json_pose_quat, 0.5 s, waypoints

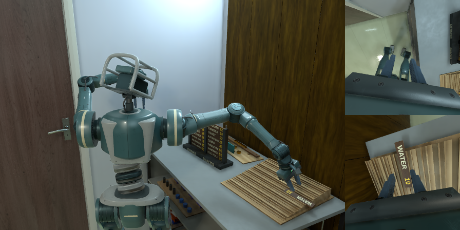R -84 -787 118, 6 -45 -89, -45 78 -43, 38. L 416 -11 368, 0 0 -100, 0 -100 0, 36. Base. Camera -1359 -180 918, 95 -2 -32, -2 -100 -1
{"right": {"position": [-0.084, -0.787, 0.118], "rotation": [0.024, 0.234, -0.944, 0.231], "gripper": 0.038}, "left": {"position": [0.416, -0.011, 0.368], "rotation": [0.001, 1.000, -0.001, -0.001], "gripper": 0.036}, "base": [0.000, 0.000, 0.000]}

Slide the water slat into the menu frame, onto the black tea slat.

{"right": {"position": [-0.144, -0.833, 0.072], "rotation": [0.010, 0.219, -0.932, 0.288]}, "left": {"position": [0.416, -0.011, 0.369]}}
